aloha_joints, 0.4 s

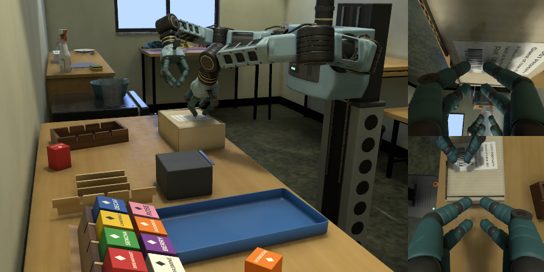R joints 88 48 -75 86 -68 83 -145, 530 -150 969, 1 53 -85, 100 4 3, 9, tips 19 -13 131, 19 13 131, -19 14 131, -19 -13 131. L joints 103 33 -107 95 -58 50 54, 492 -10 904, 1 -58 -82, 100 6 -3, 16, tips 18 17 131, 19 -15 131, -19 -15 131, -19 15 131. Torso joints 601. Base. Camera 915 1275 1234, -31 -90 -30, -95 32 1
[1.797, 0.569, -1.866, 1.651, -1.012, 0.873, 0.934, 0.14, 0.018, 0.017, 0.131, 0.019, -0.015, 0.131, -0.019, -0.015, 0.131, -0.019, 0.015, 0.131, 1.535, 0.843, -1.312, 1.500, -1.180, 1.448, -2.522, 0.08, 0.019, -0.013, 0.131, 0.019, 0.013, 0.131, -0.019, 0.014, 0.131, -0.019, -0.013, 0.131, 0.601, 0.000, 0.000, 0.000]

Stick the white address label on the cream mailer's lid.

[1.828, 0.588, -1.911, 1.738, -1.120, 0.775, 0.991, 0.12, 0.019, 0.015, 0.131, 0.019, -0.015, 0.131, -0.019, -0.015, 0.131, -0.019, 0.015, 0.131, 1.535, 0.991, -1.272, 1.589, -1.133, 1.518, -2.554, 0.08, 0.019, -0.013, 0.131, 0.019, 0.013, 0.132, -0.019, 0.013, 0.131, -0.019, -0.013, 0.131, 0.600, 0.000, 0.000, 0.000]
